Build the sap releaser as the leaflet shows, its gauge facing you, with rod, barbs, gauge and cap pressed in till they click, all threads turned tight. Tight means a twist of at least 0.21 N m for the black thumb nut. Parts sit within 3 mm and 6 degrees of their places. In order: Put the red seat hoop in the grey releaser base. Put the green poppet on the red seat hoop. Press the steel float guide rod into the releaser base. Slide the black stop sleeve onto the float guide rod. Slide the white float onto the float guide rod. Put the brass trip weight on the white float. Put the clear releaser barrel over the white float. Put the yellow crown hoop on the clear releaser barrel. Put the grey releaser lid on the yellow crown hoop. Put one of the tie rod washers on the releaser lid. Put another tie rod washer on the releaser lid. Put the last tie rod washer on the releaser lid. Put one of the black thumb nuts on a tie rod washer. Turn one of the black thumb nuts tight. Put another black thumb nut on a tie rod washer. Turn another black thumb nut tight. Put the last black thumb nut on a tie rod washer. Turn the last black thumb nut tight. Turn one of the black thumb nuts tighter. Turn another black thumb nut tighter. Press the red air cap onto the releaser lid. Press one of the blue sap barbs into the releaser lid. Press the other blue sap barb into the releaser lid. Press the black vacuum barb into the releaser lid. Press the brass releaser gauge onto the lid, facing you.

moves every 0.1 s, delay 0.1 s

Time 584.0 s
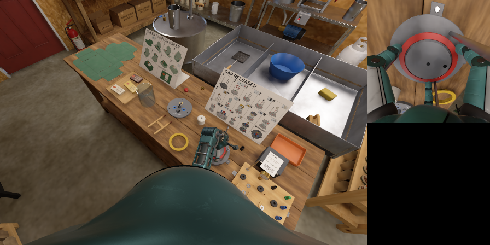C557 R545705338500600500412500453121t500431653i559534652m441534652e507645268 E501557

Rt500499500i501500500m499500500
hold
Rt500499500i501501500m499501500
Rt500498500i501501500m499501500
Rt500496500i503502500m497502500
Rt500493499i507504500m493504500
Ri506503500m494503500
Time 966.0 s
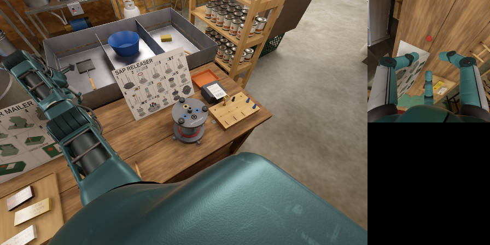C557 R377628361500600499547499412050t500467652i529517652m472516652e431584301 E454557

R500523500e500524500
R500523500e500524500
R500524500e500524500
R500522500e500523500
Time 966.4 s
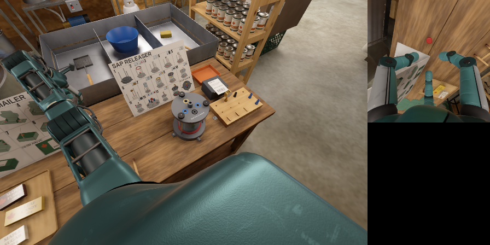C557 R377628361500600499547499412050t500467652i529517652m472516652e431584301 E454557

R500521500e500522500
R500523500e500523500
R500524500e500524500
R500523500e500523500
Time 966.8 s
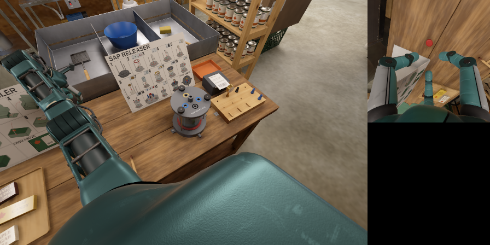C557 R377628361500600499547499412050t500467652i529517652m472516652e431584301 E454557

R500522500e500523500
R500523500e500523500
R500523500e500524500
R500523500e500524500
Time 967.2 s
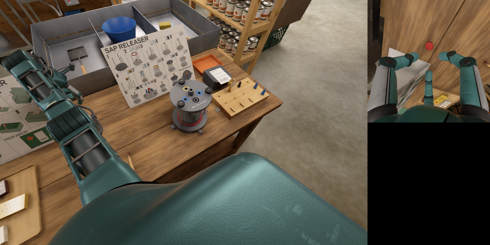C557 R377628361500600499547499412050t500467652i529517652m472516652e431584301 E454557

R500522500e500523500
R500522500e500523500
R500522500e500523500
R500521500e500523500
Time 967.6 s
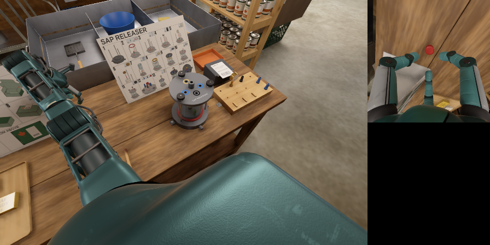C557 R377628361500600499547499412050t500467652i529517652m472516652e431584301 E454557

R500518500e500521500
R500514500e500517500
R500510500e500511500
R500506500e500506499
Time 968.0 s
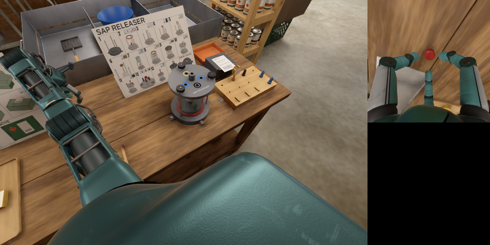C557 R377627361500600499547499412050t500467652i529517652m472516652e431583301 E454557

hold
hold
hold
R500508498500499500500
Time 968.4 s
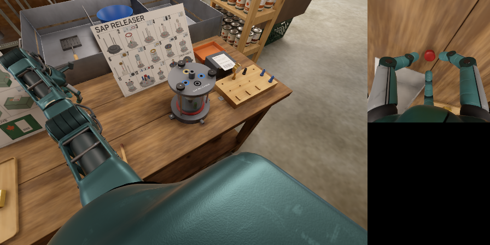C557 R377627361500600499547499412050t500467652i529517652m472516652e431583301 E454557

R500515496501499500500
R500518497
R500517499
R501514500
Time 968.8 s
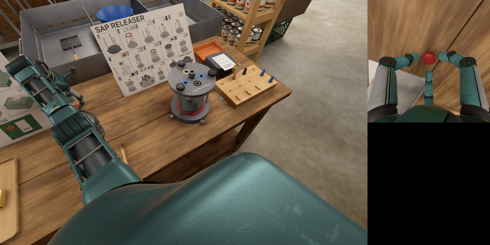C557 R377632360500600500547500412050t500467652i529517652m472516652e432588300 E454557

R501511500
R500506500
hold
R500500500
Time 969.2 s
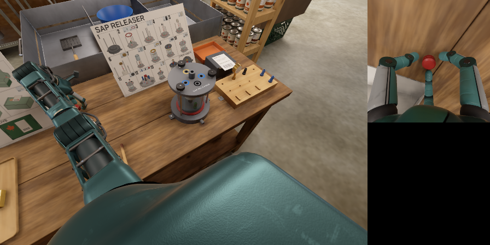C557 R377636360500600500547500412050t500467652i529517652m472516652e432590299 E454557

Rt500502500i498499500m502499500
Rt500504500i496497500m504498500
Rm504498500
Rt500504500i496497500m504498500
Rt500504500i496497500m504498500
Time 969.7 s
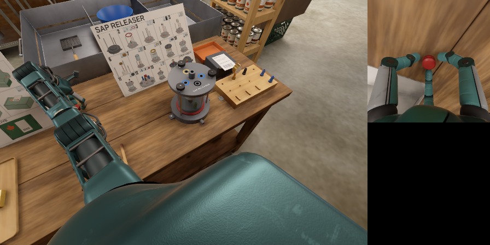C557 R377636360500600500547500412043t500471652i526515652m475515652e432590299 E454557

Rt500504500i496497500m504498500
Rt500504500i496497500m504498500
Rt500504500i496497500m504498500
Rt500504500i496497500m504497500
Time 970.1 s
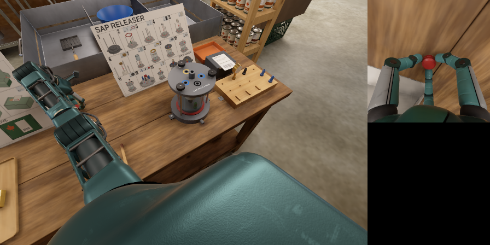C557 R377636360500600500547500412032t500476652i521512653m479512652e432590299 E454557

Rt500504501i495497500m505497500
Rt500504499i493496497m507496497
Rt500514493i481489489m519489489
Rt500523487i470483479m529483479
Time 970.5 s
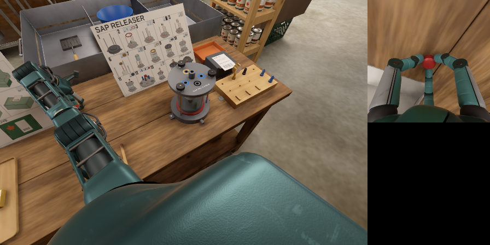C557 R377636360500600500547500412027t500478653i519511653m481511653e432590299 E454557

Rt500525485i469482477m531482477
Rt500524486
Rm530483479
hold
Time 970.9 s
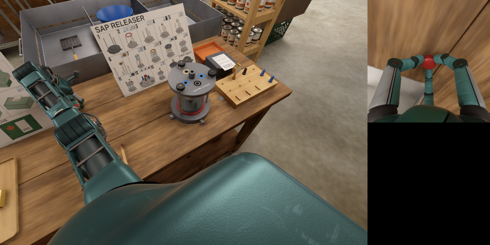C557 R377636360500600500547500412024t500480651i518510652m483510652e432590299 E454557

hold
R500499500
R500496500e500496500
R500491500e500491500
R500487500e500487500
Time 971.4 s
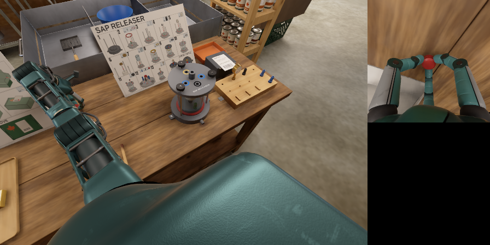C557 R377636360500600500547500412024t500480651i518510652m483510652e432590299 E454557

R500483500e500483500
R500479500e500480500
R500476500e500478500
R500474499e500478500
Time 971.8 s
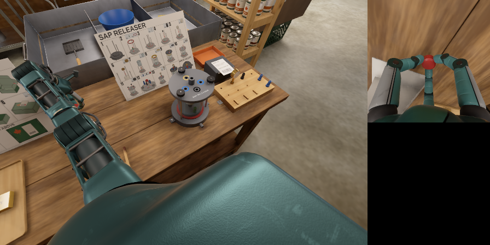C557 R377636360500600500547500412024t500480651i518510652m483510652e432590299 E454557

R500475499e500478500
R500479500e500478500
R500480500e500478500
R500478500e500478500
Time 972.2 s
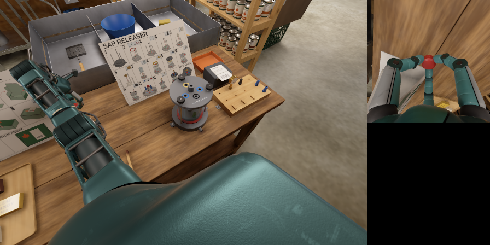C557 R377635360500600500547500412024t500480651i518510652m483510652e432590299 E454557

R500479500e500479500
R500480500e500480500
R500480500e500480500
R500480500e500480500
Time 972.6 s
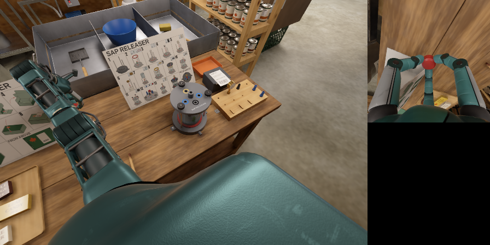C557 R377635360500600500547500412024t500480651i518510652m483510652e432590299 E454557

R500480500e500480500
R500481500e500480500
R500481500e501481500
R500481500e501481500
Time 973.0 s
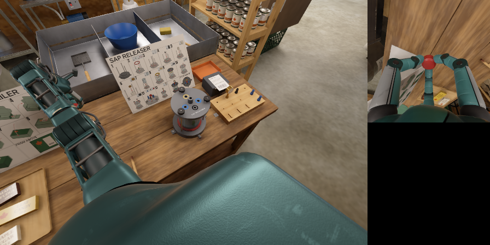C557 R377635360500600500547500412024t500480651i518510652m483510652e432590299 E454557

R501479500e500480500
R500478500e500479500
R500480500e500480500
R500482500e500481500
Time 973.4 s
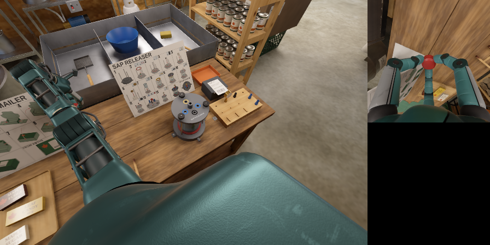C557 R377634360500600500547500412024t500480651i518510652m483510652e432590299 E454557

R500481500e500481500
R500482500e500481500
R500480500e500480500
R500479500e500480500
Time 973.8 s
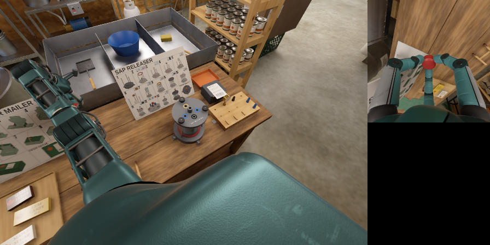C557 R377635360500600500547500412024t500480651i518510652m483510652e432590299 E454557

R500480500e500481500
R500482500e500482500
R500483500e500482500
R500483500e500482500
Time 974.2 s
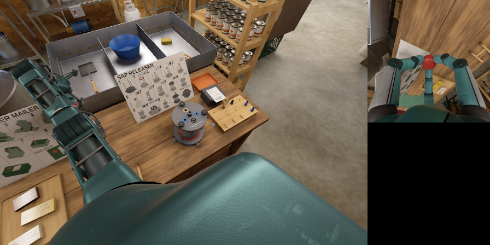C557 R377634360500600500547500412024t500480651i518510652m483510652e432590299 E454557

R500483500e501482500
R500486499e501483499
R500490499e501487499
R500495500
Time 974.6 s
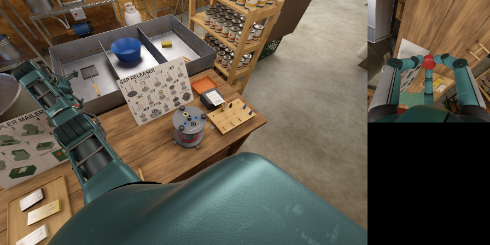C557 R377636360500600500547500412024t500480651i518510652m483510652e432590299 E454557

hold
hold
hold
hold
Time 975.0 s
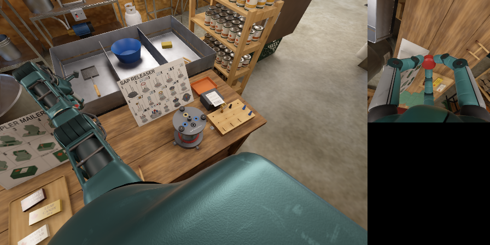C557 R377636360500600500547500412024t500480651i518510652m483510652e432589299 E454557

hold
R511500500500502500500
R524501500500505500500
R538504500500508500500
R548503501499510500500
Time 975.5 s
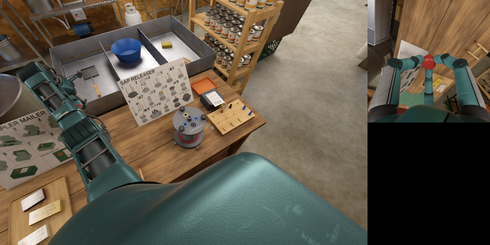C557 R382637360500600501544500410024t500480651i518510652m483510652e435595299 E454557

R557504501499512500500
R562505501500513500500i470481477
R564505501499513499500i470481477
R563505501499513499500i470481478
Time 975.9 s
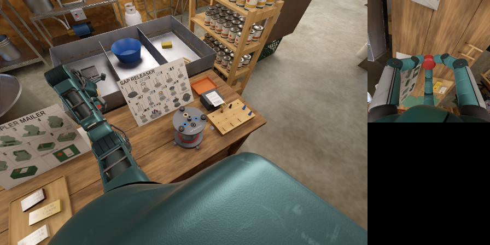C557 R405638361499600501529501404024t500480651i518510652m483510652e447612297 E454557

R563505501499513499500i470481478
R563505501499513499500i470481478
R564505501499513499500i470481478
R564505501499514499500i470481478
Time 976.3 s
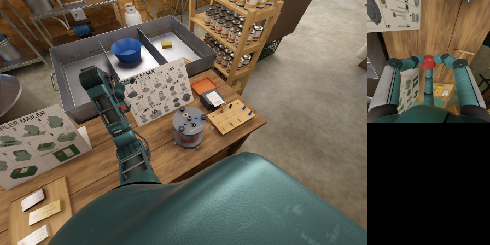C557 R432640361499600500510500400024t500480651i518510652m483510652e460622297 E454557

R563505501500514499500i470481478
R563505501500513499500i470481478
R563505501499513499500i470481478
R563504501499513499500i470481478
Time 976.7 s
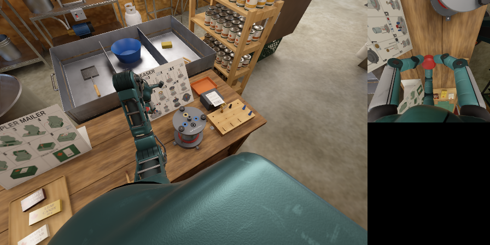C557 R460642361499600500490500401024t500480651i518510652m483510652e474628296 E454557

R563504501500513500500i470481478
R562505501500513500500i470481478
R558505501500512499500i470481478
R552506501500511499500i470481478
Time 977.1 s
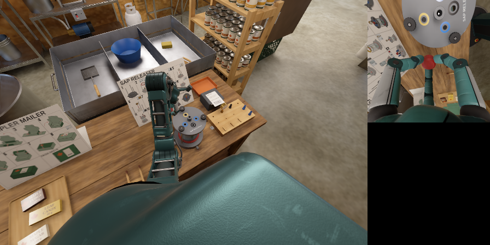C557 R487645361499600500470500405024t500480651i518510652m483510652e486630295 E454557

R542509501500509499500i470481478m529483480
R532513500500506499500i470481478
R518516500500504499500i470481478
R507515500i470481478
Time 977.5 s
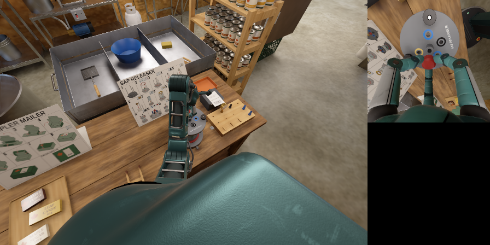C557 R506648362500600500458500409024t500480651i518510652m483510652e494631294 E454557

R501509500i470481478
Ri470481478
Ri470481478
Ri470481478
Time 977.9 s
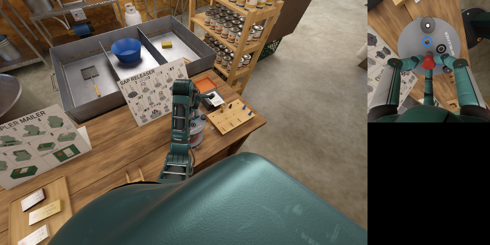C557 R508653362500600500456500410024t500480651i518510652m483510652e495632292 E454557

Ri470481478
R499501499i470481478
R499503499501500499500i470481478
R499502499i470481478
Ri470481478
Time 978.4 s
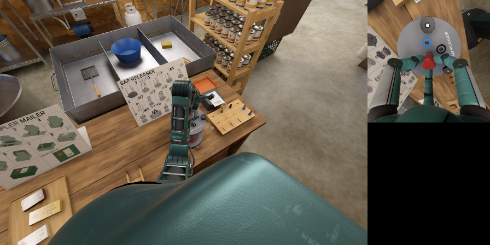C557 R508654361501600501456501410024t500480651i518510652m483510652e495633291 E454557

R500502500i470481478
R500505500i470481478
R500506500i470481478
R500505500i470481478
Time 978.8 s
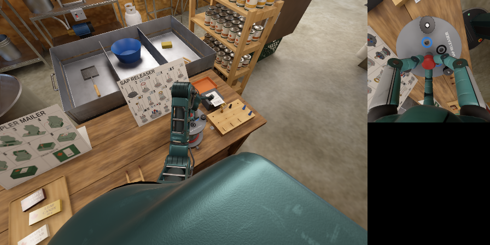C557 R507655361501600501456501410024t500480651i518510652m483510652e495634290 E454557

Ri470481478
Ri470481478
Ri470481478
Ri470481478
Ri470481478
R500502500i470481478
R500504500i470480478
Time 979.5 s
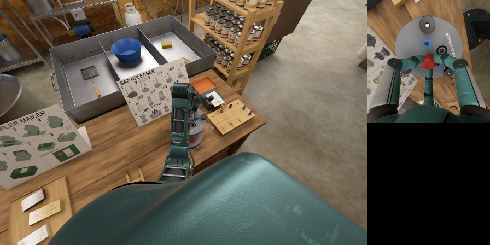C557 R508656361501600501456501410024t500480651i518510652m483510652e495634290 E454557

R500505500i470480478
R500505500i470480478
R500507500i470480478
R500508500i470480478
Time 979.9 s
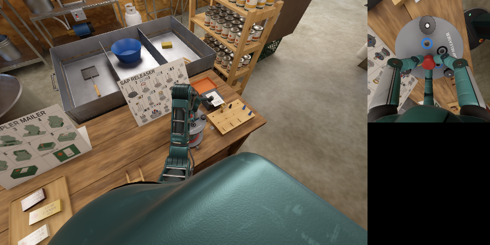C557 R508657362501600501456502410024t500480651i518510652m483510652e495634290 E454557

R500510500i470480478
R500511500i471480478
Ri471480478
Rm530483478
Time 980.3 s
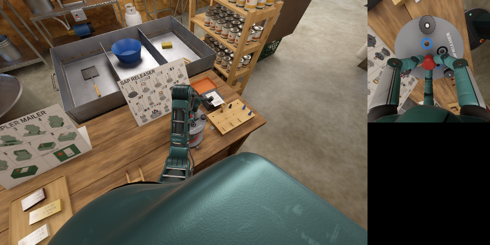C557 R508657363501600502456502410024t500480651i517510651m483510651e495634290 E454557

R500506500
R500502500
R500498500
R500494500
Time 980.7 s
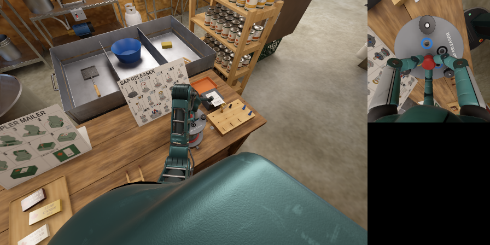C557 R507657362501600501456501410024t500480651i518510651m483510651e495634289 E454557

R500493500
hold
R500494500
hold
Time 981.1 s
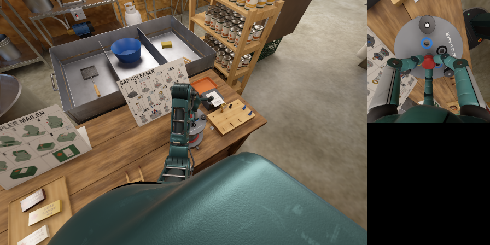C557 R507656361501600500456500410024t500479651i518510652m483510651e495634289 E454557

hold
R500497500
R500500500t500518491i476486485m523486485
Rt500506497i491495496m509495496
R500500500t500499500i501500500m499500500
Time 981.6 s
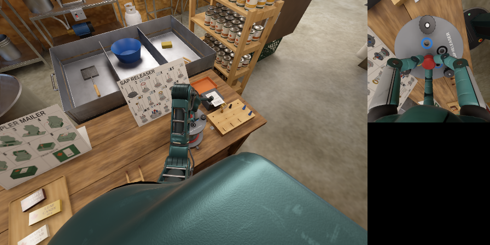C557 R507657361501600501456501410024t500480651i518510652m483510651e495634289 E454557

Rt500499500
Rt500499500i501501500m499501500
Rt500498500i501501500m499501500
Rt500494500i505503500m495503500
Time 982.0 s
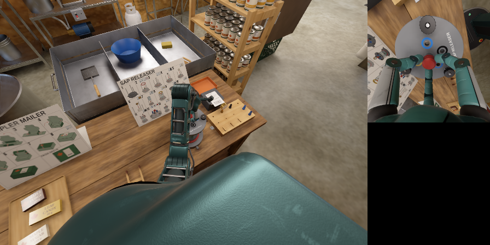C557 R507657362501600501456501410030t500477651i520512652m480511652e495634289 E454557

Rt500494501i506504500m494503500
Ri505503500
Ri502501500
Rt500499500
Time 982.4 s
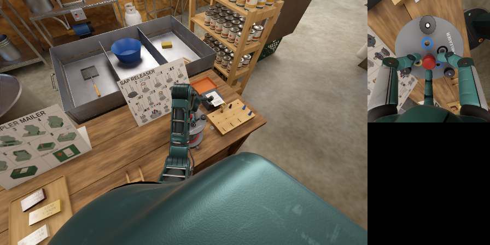C557 R507657362501600501456501410042t500471652i526515652m475515652e494634289 E454557

Rt500499500
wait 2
R500492500
R500484500
R500479500
R500479500t500503500i498499500m502499500
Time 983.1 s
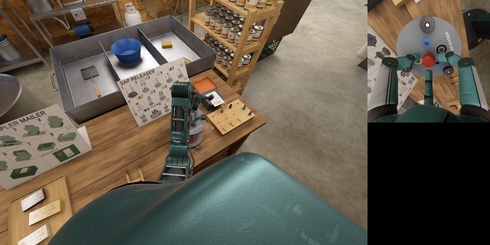C557 R507653362501600501456501410043t500470652i526515652m474515652e495633291 E454557

R500482500t500505500i496497500m504498500
R500487500
R500494500t500502499i496498499m503498499
R500498500t500510496i486492494m513492494
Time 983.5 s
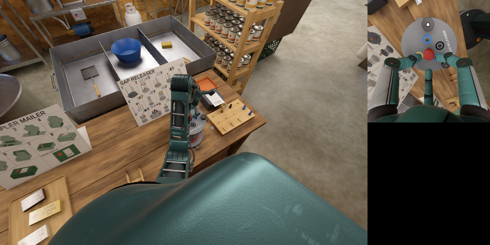C557 R507646361501600501456501410036t500475652i523513653m477513652e495631294 E454557

Rt500503499i496498499m503498499
Rt500508497i490494495m510494496
Rt500495502i506504503m494503503
B500500504
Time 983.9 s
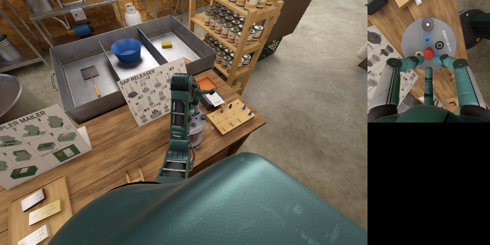C557 R508646361501600501456501410019t500481650i514508649m485509649e495630295 E454557

Rt500494503 B500500512
B500500522
B500500531
R498500500 B500500539
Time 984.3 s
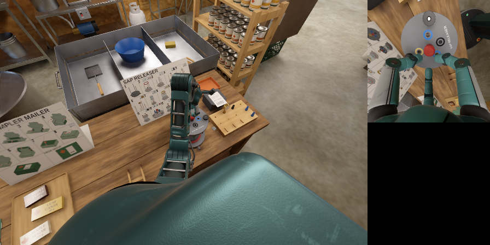C557 R507646361501600501456501410031t500476652i520512652m480512652e495630295 E454557

B500500546
B500500554
B500500561
B500500566
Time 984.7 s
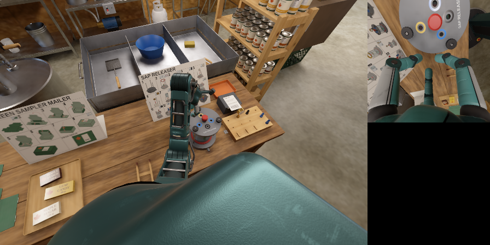C557 R507646362501600501456501410032t500475653i521512652m479512652e495630295 E454557

B500500571
R499499499 B500500575
B500500578
B500500581
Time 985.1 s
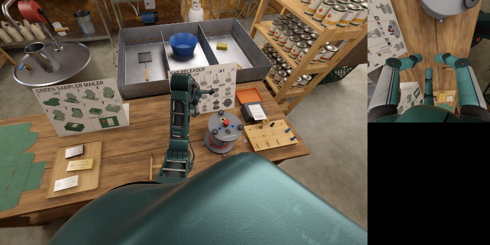C557 R507646361501600501456501410032t500475653i521512652m479512652e495630295 E454557

R500500500 B500500583
B500500583
B500500582
B500500581
